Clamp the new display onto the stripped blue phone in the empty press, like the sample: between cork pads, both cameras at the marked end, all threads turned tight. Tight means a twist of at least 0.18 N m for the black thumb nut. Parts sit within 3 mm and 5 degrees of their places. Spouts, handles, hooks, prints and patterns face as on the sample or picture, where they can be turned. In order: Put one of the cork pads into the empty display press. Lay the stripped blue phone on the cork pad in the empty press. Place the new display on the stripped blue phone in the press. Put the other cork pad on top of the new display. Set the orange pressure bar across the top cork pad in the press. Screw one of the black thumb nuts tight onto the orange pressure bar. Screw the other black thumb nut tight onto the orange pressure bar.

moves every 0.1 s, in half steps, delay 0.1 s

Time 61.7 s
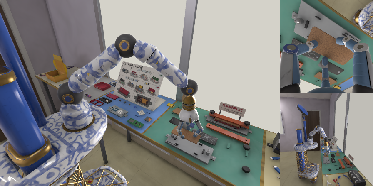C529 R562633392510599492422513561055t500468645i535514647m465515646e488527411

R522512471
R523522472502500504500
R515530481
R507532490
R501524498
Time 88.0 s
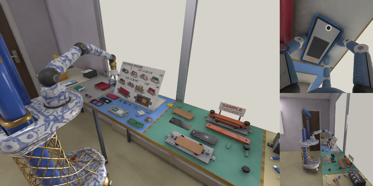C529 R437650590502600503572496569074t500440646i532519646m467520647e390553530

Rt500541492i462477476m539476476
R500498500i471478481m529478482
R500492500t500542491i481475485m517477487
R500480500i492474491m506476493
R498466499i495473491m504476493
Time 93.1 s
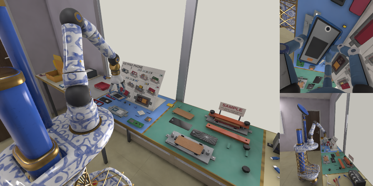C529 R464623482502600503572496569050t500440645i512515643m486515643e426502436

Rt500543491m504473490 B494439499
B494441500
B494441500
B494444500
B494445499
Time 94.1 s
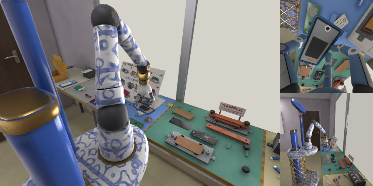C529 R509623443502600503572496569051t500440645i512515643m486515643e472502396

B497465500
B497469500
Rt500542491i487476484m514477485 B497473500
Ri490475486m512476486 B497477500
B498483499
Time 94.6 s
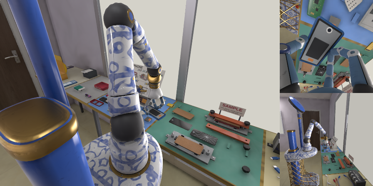C529 R522623432502600503572496569048t500443646i504518640m493518641e486502384

B499488500
Ri490474487m511475487 B499492500
hold
Ri491473487
hold
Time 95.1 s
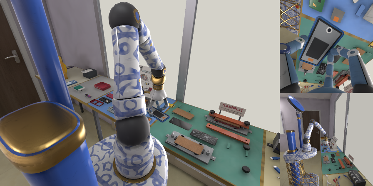C529 R526623428502600503573496569048t500443646i505518640m493518641e491502380

hold
Ri492473487m510475487
hold
Ri493473488m509474488
hold
hold
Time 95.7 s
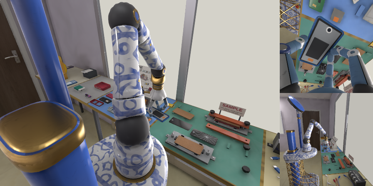C529 R526623429502600503572496569047t500443646i505518640m493518641e491502380

R507502493
R514504483500498500500i494472488m508474488
R526506467500494500500
R538510456501490498500
R547518447501488498500i495472489m507474489
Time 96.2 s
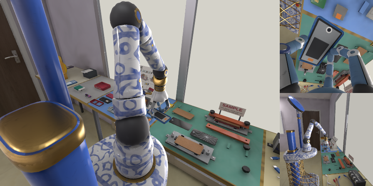C529 R529624425502600503571496570047t500443646i505518641m493518641e493501379

R550524442501486498500
R541526452498488499500
R525526469498492499500
R512524486498494499500i496472489m506473489
R504520493
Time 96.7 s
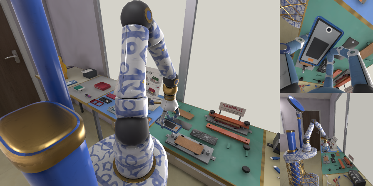C529 R539630413503600504563495577047t500443646i505518641m493518641e501502379

R501514498
R500508500i497471489m505473489
R500504500
hold
Ri498471490
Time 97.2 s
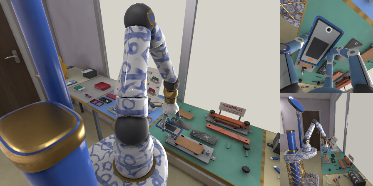C529 R540633412503600504562495578047t500442646i506517641m492517641e503503381

hold
R501500498
R514500490t500542491i498471490m504473490
R531500477
R553500463
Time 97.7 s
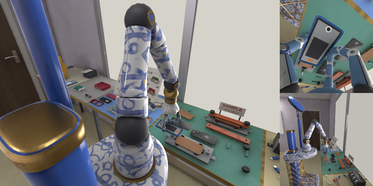C529 R541634411503600504562495578047t500442646i506517641m492517641e503503381

R570500450497498501500i499471490m504473490
R579508444
R575518447497498501500
R554528461497498501500t500543491i485479483m515480485e547522516
R531536477
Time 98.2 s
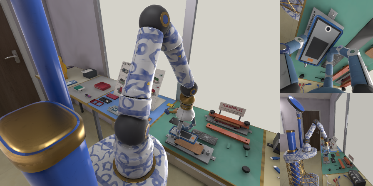C529 R559636398502600502561497579047t500441646i507516642m492516641e516505380

R513532492
R504522498i487477485
R500514500
R498508499
R500504500i488476486m513477486
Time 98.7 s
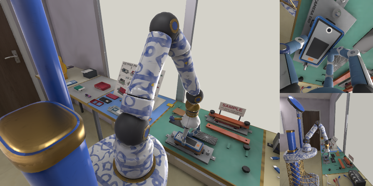C529 R563643396502600502561498580047t500442645i505518640m493518641e523509384

hold
hold
hold
hold
R501500498498500499500
R503502495498500496500
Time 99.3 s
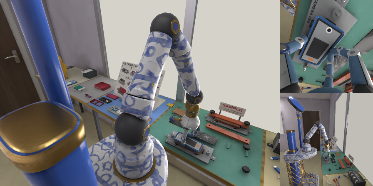C529 R563644396502600501561497579047t500442645i505518640m493518641e523510384

R504502493496500495500
R502502494496500495500i489475486
R501506496
R501508498
R500510500
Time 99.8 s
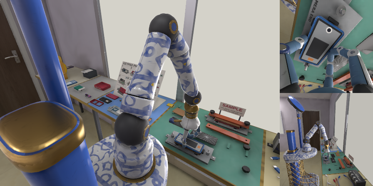C529 R564645394506600499560497580047t500442645i505518640m493518641e522510386

R500508500
R500508500
R500508500i490475486m512476485
hold
R500498500
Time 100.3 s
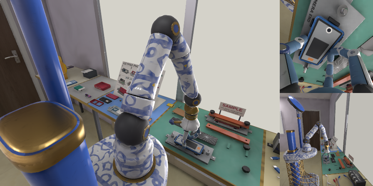C529 R564647394506600499560497580047t500442645i505518640m493518640e524511386

hold
R500500500
hold
Ri491474487m512476486
hold
Rt500522498i494487494m508489493
Rt500501500i499500500m501500500
Rt500499500i501500500m499500500
Rt500498500i502501500m498500500
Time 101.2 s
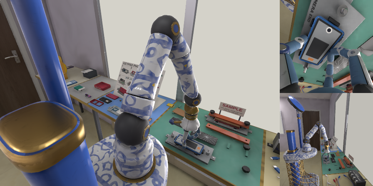C529 R564647394505600499560497580049t500441645i505518640m493518641e524511386

Rt500498500m498501500
Rt500497500i502501500m498501500
Rt500493500i516504504m484504503
Rt500490501i530508506m471508505
Rt500487501i539512506m463511505
Rt500493501i532509503m470509503
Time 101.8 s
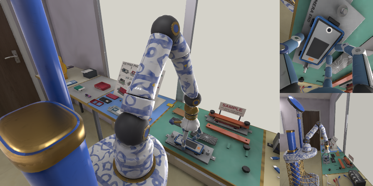C529 R564647394506600499560497580076t500431646i525523645m473523645e524511386

Rt500498500i521505500
Rt500503500m491502499
Rt500504500m496501500
Rt500505500m498500500
Rt500505500
Rt500505500
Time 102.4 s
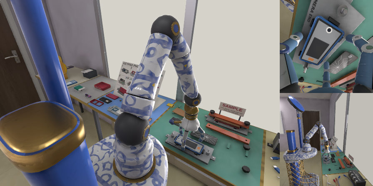C529 R564647394506600499560497580109t500432647i552530646m448530647e524511386

Rt500504500
Rt500504500
R500498500t500504500
R500496500t500504500
R500490500
R500486500
R500480500
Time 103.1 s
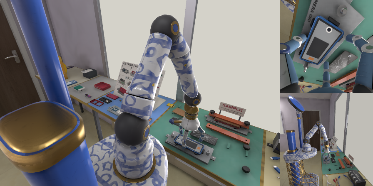C529 R564646394506600499560497580105t500439646i552530646m448530647e523511386

R500476500
R500480500
hold
hold
hold
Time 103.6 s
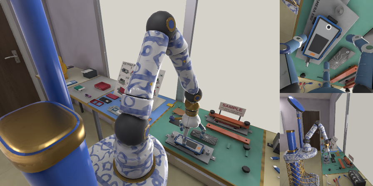C529 R564641394506600499560497580104t500439646i552530646m448530647e520508384

R500484500500498500500
R499468502500494500500
R500460512499482502500
R501458524498464503500
R504468538498448503500
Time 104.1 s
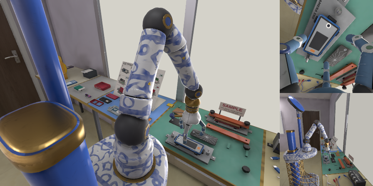C529 R564635395505600499555498583104t500439646i552530646m448530647e516506382

R503480550496436502500
R503490557495432504500
R504494560495432504500
R503498557496434502500
R502500559496432502500
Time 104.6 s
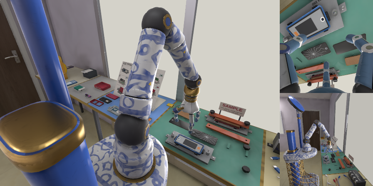C529 R565630409503600497501503600104t500439646i552530646m448530647e517506382

R502500559494432501500e505518525
R502502559496432499500e504518527
R502504556496436499500
R502504552497440498500
R502508542498454499500
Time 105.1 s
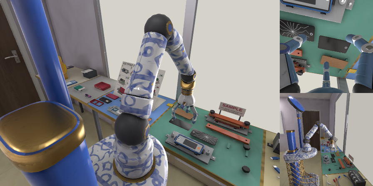C529 R565631424504600495442507581104t500439646i552530646m448530647e519511389

R501510532498470499500
R501514517500482500500
R500516507
R500514500501498498500
R501508498
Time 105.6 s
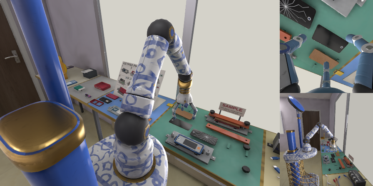C529 R565634431506600495422508563104t500439646i552530646m448530647e521514392

R500504500500500500500
hold
hold
R499498497
hold
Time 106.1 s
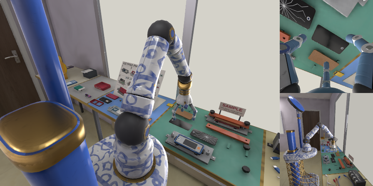C529 R565635431507600495422509562104t500439646i552530646m448530647e521515393

Rt500502500i497498500m502499500
Rt500508500i492495500m507496500
Rt500511500i489493500m510494500
Rt500510500i495497500m509494500
Rt500507500i495497500m504497500
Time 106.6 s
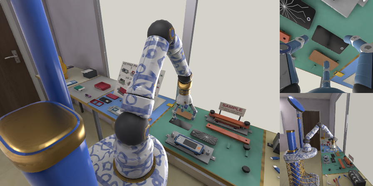C529 R565635431507600495422509562091t500446646i546527646m453527647e521515393

Rt500496500i496498500m503498500
Rt500509499i480489497m519489496
Rt500503500i496498500m505498500
R502504501t500517498i486492497m515492497
R506520499t500498500i509505501m491505501
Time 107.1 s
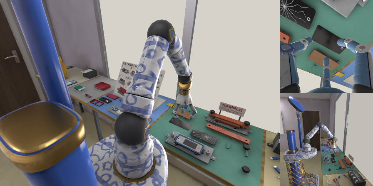C529 R565635431507600495422509562063t500455646i532519645m468518645e521515393

R509540497m492505501
R509552497t500492501
R506552499
R501540498m498501500
R500528500
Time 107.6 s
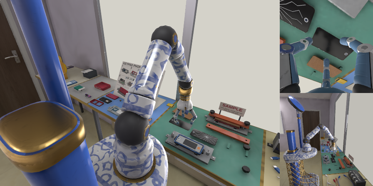C529 R567645431507600494422509563076t500454646i540523646m460523647e525521397

R500516500
R500510500
hold
hold
Rt500503500i498498500m502499500
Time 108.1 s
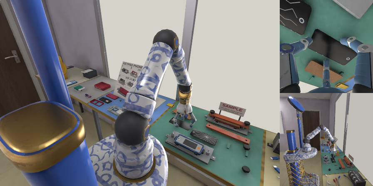C529 R567650431507600495422508562077t500453647i540523646m459524646e527523399

R501500498t500508500i493496500m507496500
R502500497t500512500i490494500m510494500
Rt500512500i490494500m510494500
Rt500512500i490494500m510494500
Rt500500499i498499500m502499500
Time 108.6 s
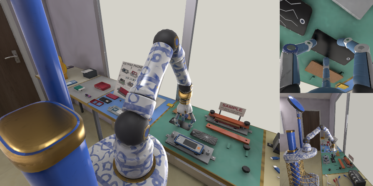C529 R567650430507600495422508562059t500466647i534518647m465519647e527523399

Rt500501499i494498498m507497498
Rt500503498i489496497m511495497
Rt500507498i487494496m514494496
hold
hold
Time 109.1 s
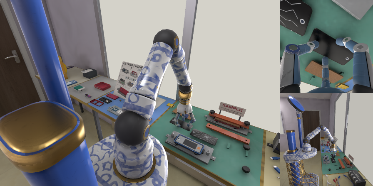C529 R567650430507600495422508562052t500472645i534515647m466516646e527523399

hold
Rm513497497
hold
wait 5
R500498500
R500494500
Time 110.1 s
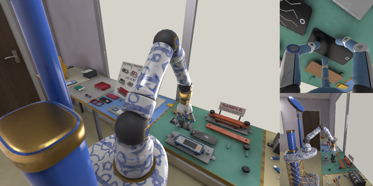C529 R567650430507600495422509562051t500474644i534514646m466514646e527523399

R500490500
R500484500
R501470498
R501456496
R499440483
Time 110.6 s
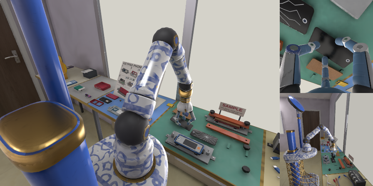C529 R568646430507600495422509563050t500474644i533514646m467514646e526521397

R497434465498498499500
R495442442496498495500
R495460423493500493500
R496480411491500492500
R495492409491498492500
